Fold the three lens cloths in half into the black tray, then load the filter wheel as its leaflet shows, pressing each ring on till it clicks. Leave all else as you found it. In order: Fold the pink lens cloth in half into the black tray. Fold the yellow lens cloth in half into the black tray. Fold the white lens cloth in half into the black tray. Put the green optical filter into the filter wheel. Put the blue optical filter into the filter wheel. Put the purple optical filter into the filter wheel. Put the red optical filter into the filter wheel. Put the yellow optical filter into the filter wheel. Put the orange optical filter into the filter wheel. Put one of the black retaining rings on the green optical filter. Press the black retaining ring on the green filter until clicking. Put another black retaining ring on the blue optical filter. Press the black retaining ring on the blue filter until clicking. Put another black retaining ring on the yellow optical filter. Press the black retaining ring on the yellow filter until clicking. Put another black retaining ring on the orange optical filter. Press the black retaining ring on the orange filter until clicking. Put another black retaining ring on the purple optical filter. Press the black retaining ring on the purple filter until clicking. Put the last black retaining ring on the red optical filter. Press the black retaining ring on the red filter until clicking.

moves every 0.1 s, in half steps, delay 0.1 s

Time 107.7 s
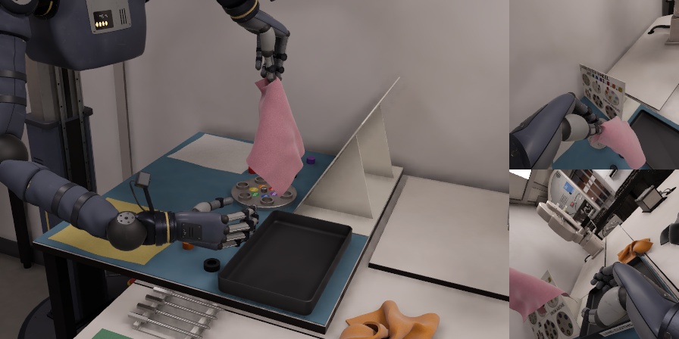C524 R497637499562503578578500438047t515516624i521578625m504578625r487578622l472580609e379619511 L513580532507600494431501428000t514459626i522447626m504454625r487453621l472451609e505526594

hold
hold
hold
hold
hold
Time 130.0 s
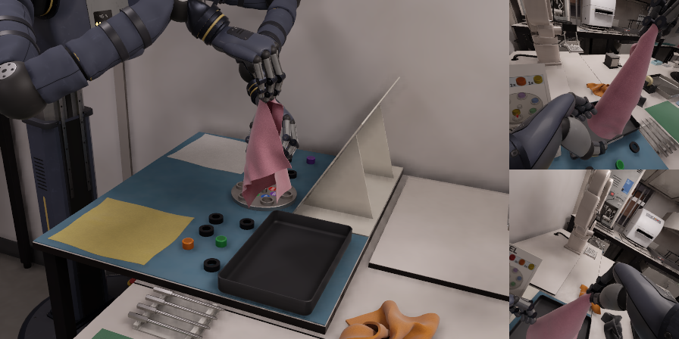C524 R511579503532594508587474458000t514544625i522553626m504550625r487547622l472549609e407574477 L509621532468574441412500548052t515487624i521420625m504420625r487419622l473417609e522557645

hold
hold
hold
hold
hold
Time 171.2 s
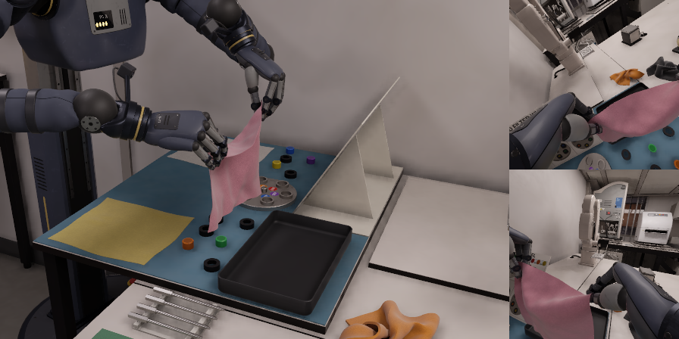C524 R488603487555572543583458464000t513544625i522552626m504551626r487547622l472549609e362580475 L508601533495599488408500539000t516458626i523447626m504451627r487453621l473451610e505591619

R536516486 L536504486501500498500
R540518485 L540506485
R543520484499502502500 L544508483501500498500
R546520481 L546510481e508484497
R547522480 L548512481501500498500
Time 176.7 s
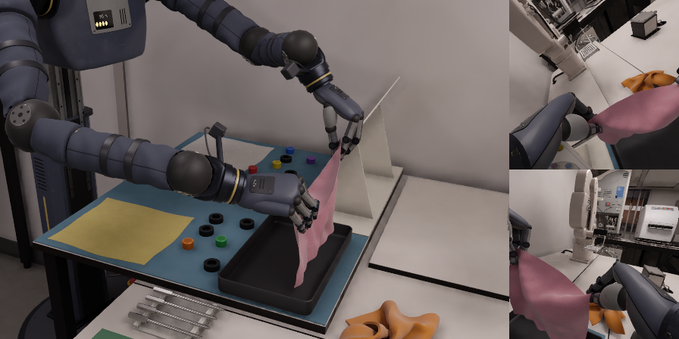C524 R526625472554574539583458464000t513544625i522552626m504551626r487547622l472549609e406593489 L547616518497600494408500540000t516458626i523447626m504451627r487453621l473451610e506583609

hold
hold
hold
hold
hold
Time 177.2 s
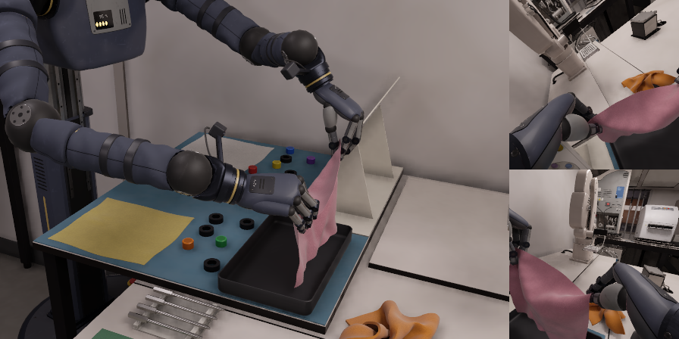C524 R526625472554574539583458464000t513544625i522552626m504551626r487547622l472549609e406593489 L547616518497600494408500540000t516458626i523447626m504451627r487453621l473451610e506583609

hold
hold
hold
hold
hold
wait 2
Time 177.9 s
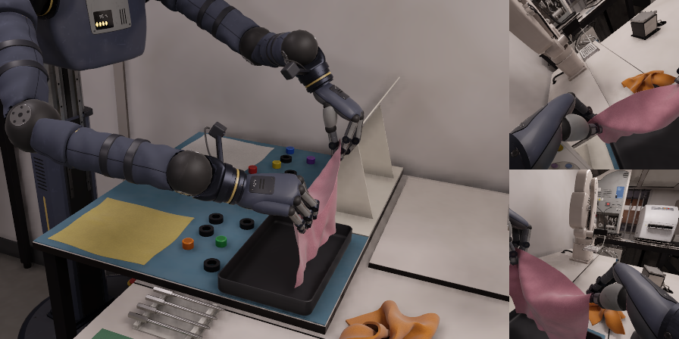C524 R526625472554574539583458464000t513544625i522552626m504551626r487547622l472549609e406593489 L547616518497600494408500540000t516458626i523447626m504451627r487453621l473451610e506583609

hold
hold
hold
hold
hold
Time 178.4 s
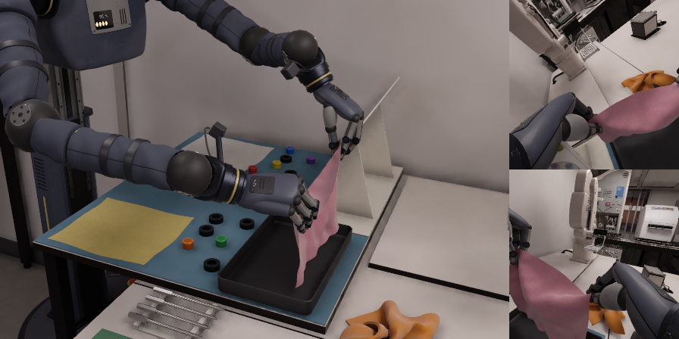C524 R526625472554574539583458464000t513544625i522552626m504551626r487547622l472549609e406593489 L547616518497600494408500540000t516458626i523447626m504451627r487453621l473451610e506583609

hold
hold
hold
hold
hold
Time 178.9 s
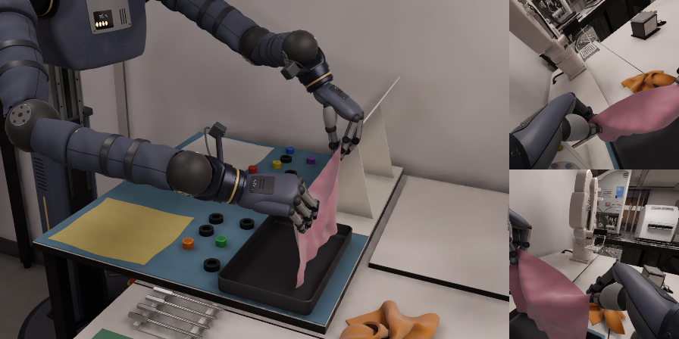C524 R526625472554574539583458464000t513544625i522552626m504551626r487547622l472549609e406593489 L547616518497600494408500540000t516458626i523447626m504451627r487453621l473451610e506583609

hold
hold
hold
hold
hold
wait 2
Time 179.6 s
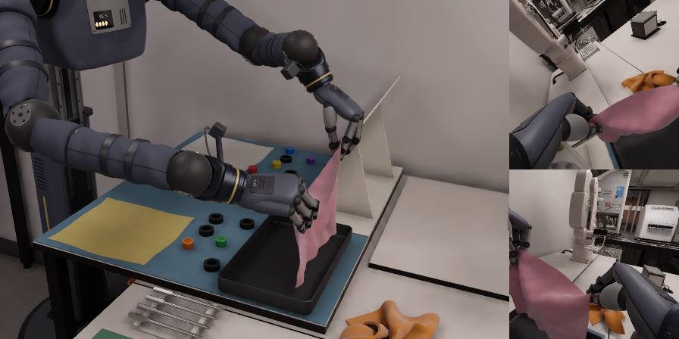C524 R526625472554574539583458464000t513544625i522552626m504551626r487547622l472549609e406593489 L547616518497600494408500540000t516458626i523447626m504451627r487453621l473451610e506583609

hold
hold
hold
hold
hold
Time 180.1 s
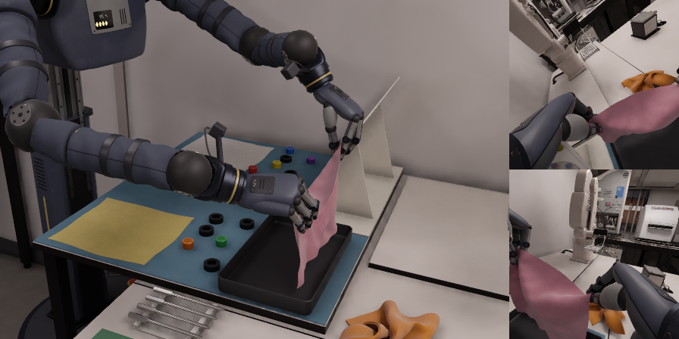C524 R526625472554574539583458464000t513544625i522552626m504551626r487547622l472549609e406593489 L547616518497600494408500540000t516458626i523447626m504451627r487453621l473451610e506583609

hold
hold
hold
hold
hold
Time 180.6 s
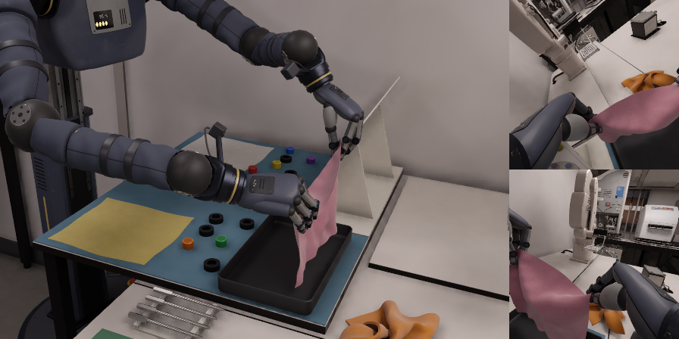C524 R526625472554574539583458464000t513544625i522552626m504551626r487547622l472549609e406593489 L547616518497600494408500540000t516458626i523447626m504451627r487453621l473451610e506583609

hold
hold
hold
hold
hold
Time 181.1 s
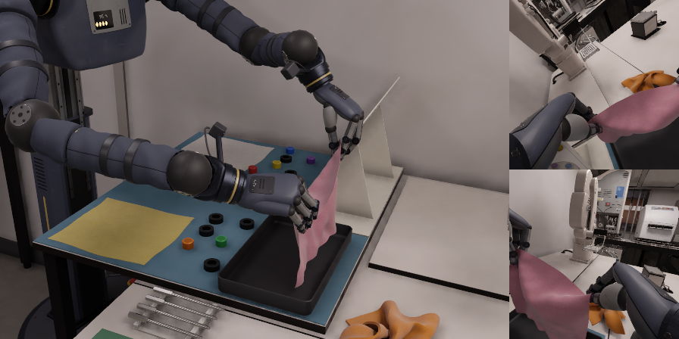C524 R526625472554574539583458464000t513544625i522552626m504551626r487547622l472549609e406593489 L547616518497600494408500540000t516458626i523447626m504451627r487453621l473451610e506583609

hold
hold
hold
R500502500 L500502500
L500506500
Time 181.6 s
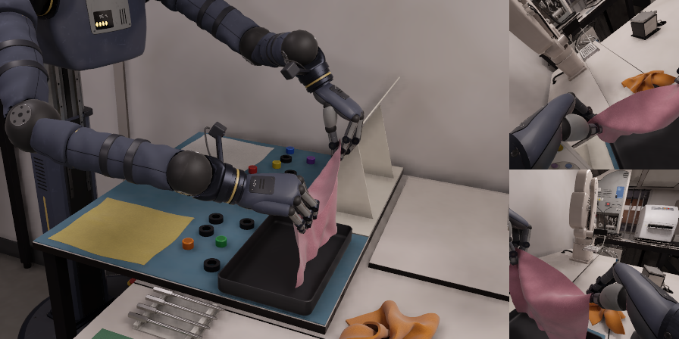C524 R526625472554574539583458464000t513544625i522552626m504551626r487547622l472549609e406594489 L547616518497600494408500540000t516458626i523447626m504451627r487453621l473451610e506583609

R500504500 L500508500
R500506500 L499508502
R499506502 L497508500
R499506502 L499510502
R497506500 L499512502
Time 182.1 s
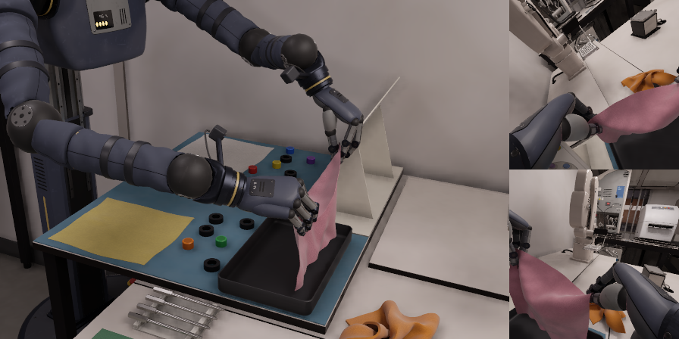C524 R526626472554574539583458464000t513544625i522552626m504551626r487547622l472549609e407594489 L546618518497600494408500540000t516458626i523447626m504451627r487453621l473451610e505584609

R497508500 L499514502
R499510502 L497514500
R499512502 L497514500
R495514503 L493514502
R490514505 L490516505
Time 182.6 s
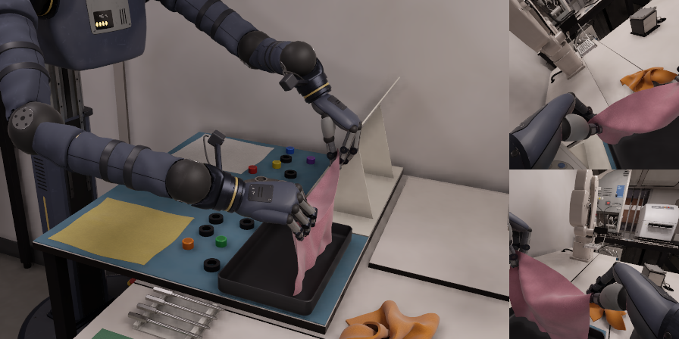C524 R526629472554574539583458464000t513544625i522552626m504551626r487547622l472549609e406596490 L546622519497600494408500540000t516458626i523447626m504451627r487453621l473451610e504586610

R483516507 L485518508e501510511
R478516510e473508495 L478520510e500512516
R471520512 L473520513
R470520513 L471520515
R471520512 L470522513
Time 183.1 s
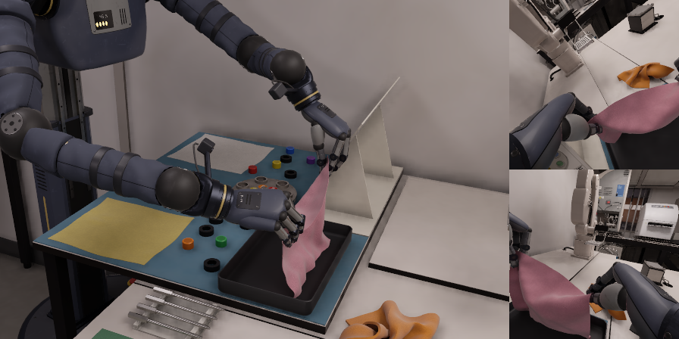C524 R519634475554575539583458464000t513544625i522552626m504551626r487547622l472549609e399599490 L540627521497600494408500540000t516458626i523447626m504451627r487453621l473451610e504590614

R472520510 L472522510
R474522512 L475524510
R475522510 L477522511
R475522510 L475524513
R475522510 L477522511
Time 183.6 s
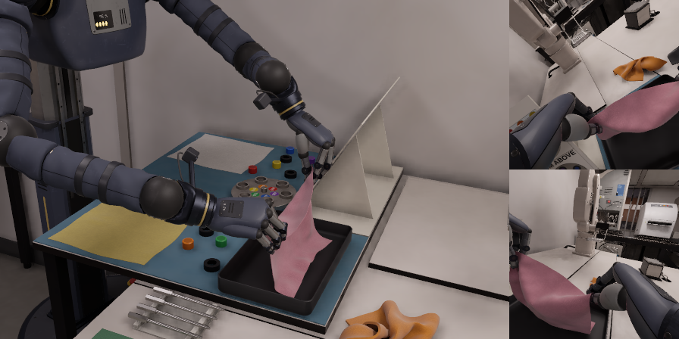C524 R512640477554574539583458464000t513544625i522552626m504551626r487547622l472549609e392602491 L533633524497600494408500540000t516458626i523447626m504451627r487453621l473451610e501595618

R478520510 L476522509
R479520508 L479520508
R479518508 L481520510
R481516507 L482518508
R483516507 L482518508
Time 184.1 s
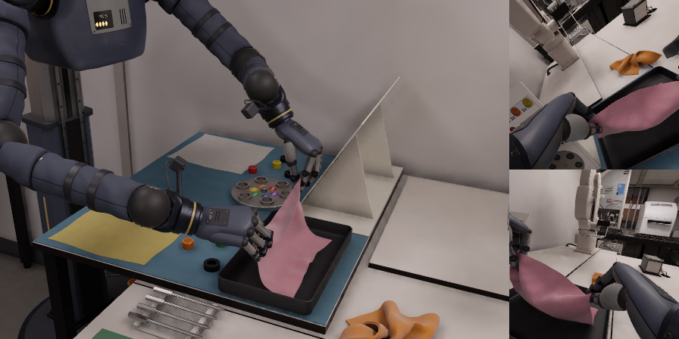C524 R507645480554574539583458464000t513544625i522552626m504551626r487547622l472549609e387605493 L527639527497600494408500540000t516458626i523447626m504451627r487453621l473451610e499599620

R485514505 L485516508
R486512507 L488514505
R488512505 L488512505
R490510505 L488512505
R490510505 L490510505e502502504
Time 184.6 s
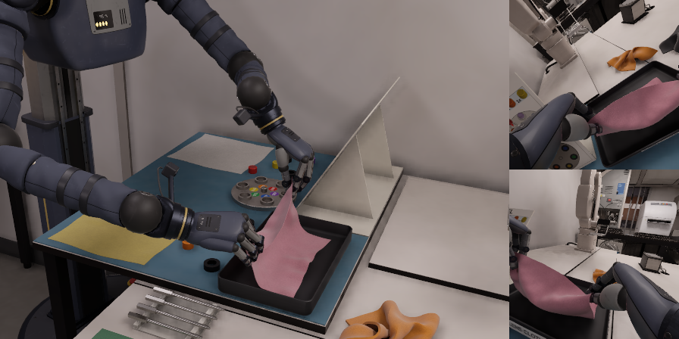C524 R503649481554574539583458464000t513544625i522552626m504551626r487547622l472549609e384607495 L523643528497600494408500540000t516458626i523447626m504451627r487453621l473451610e498601622

R492506503 L492508503
R493506502 L495506503
R493506502 L493506502
R495508503 L493506502
R497504503 L496504502
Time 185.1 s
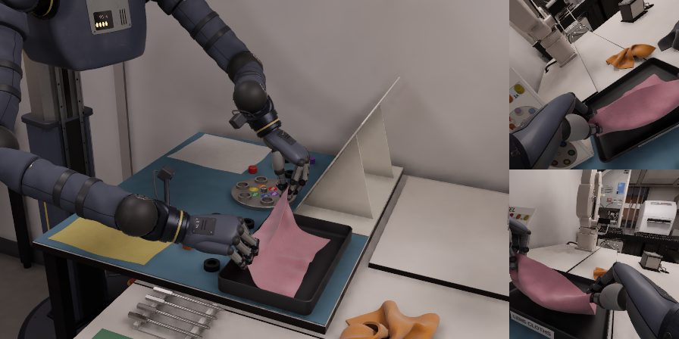C524 R501650482554574539583458464000t513544625i522552626m504551626r487547622l472549609e382608496 L522645529497600494408500540000t516458626i523447626m504451627r487453621l473451610e497602623

R499500502
hold
hold
hold
hold
hold
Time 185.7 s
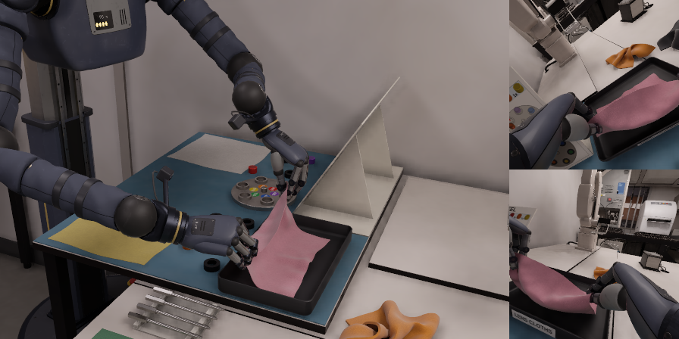C524 R501650482554574539583458464000t513544625i522552626m504551626r487547622l472549609e382608496 L522645529497600494408500540000t516458626i523447626m504451627r487453621l473451610e497602623

hold
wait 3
R500500500
hold
hold
hold
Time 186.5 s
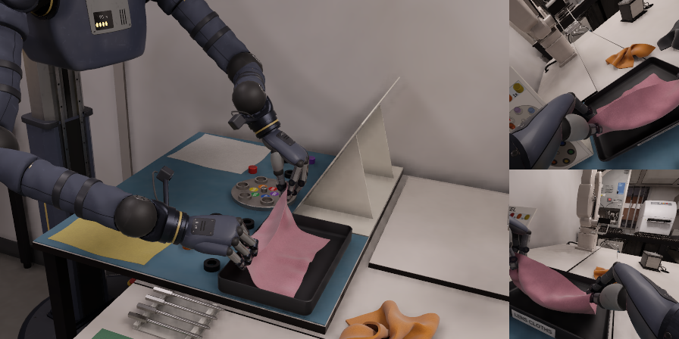C524 R501650482554574539583458464000t513544625i522552626m504551626r487547622l472549609e382608496 L522645529497600494408500540000t516458626i523447626m504451627r487453621l473451610e497602623

hold
hold
hold
hold
hold
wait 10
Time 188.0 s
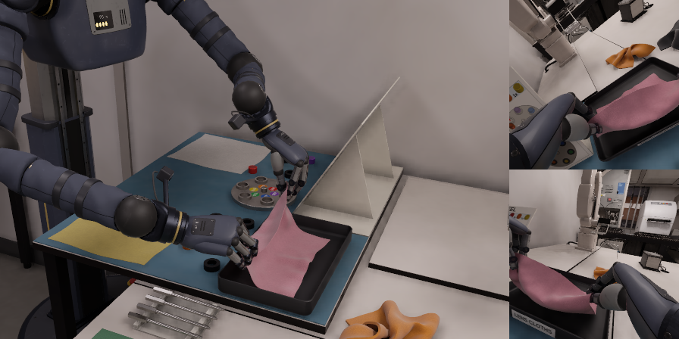C524 R501650482554574539583458464000t513544625i522552626m504551626r487547622l472549609e382608496 L522645529497600494408500540000t516458626i523447626m504451627r487453621l473451610e497602623

hold
hold
hold
hold
hold
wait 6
